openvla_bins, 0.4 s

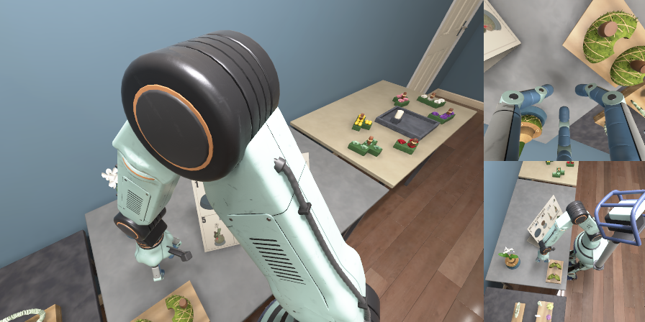R -231 289 613, -10 71 70, -73 43 -53, 40, tips 0 -28 146, 24 14 147, -24 14 147. Base. Camera 765, 0 -73 -68

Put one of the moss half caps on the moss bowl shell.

159 149 106 87 127 142 72 128 128 128 128 128 128 128 128 128 128 128 128
